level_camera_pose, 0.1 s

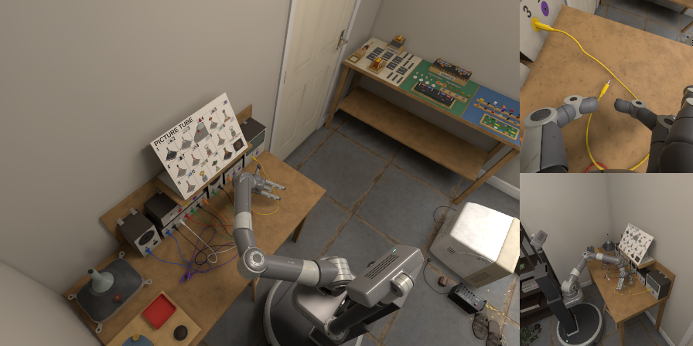R 108 1395 937, 38 79 48, 86 -12 -49, 25, tips 0 -25 158, 30 125 157, 0 23 160, -30 119 162. Camera 1460, 6 81 59, 100 -7 0
R527849484538579548586488451025t500500500i500500500m500500500r500500500

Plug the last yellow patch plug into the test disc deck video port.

R529852486539579547585488449025i500500499r500506494
